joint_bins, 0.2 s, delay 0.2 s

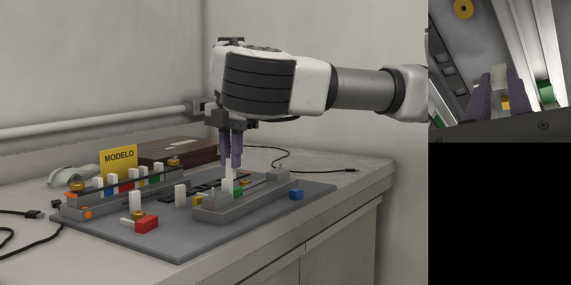R joints -71 95 82 116 -97 -95 41, 668 95 92, 2 0 -100, -100 -5 -2, 19. Torso joints 663. Camera -52 834 317, 71 -68 -18, -69 -72 -2

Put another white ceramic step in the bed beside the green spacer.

116 126 126 137 127 127 124 24 129
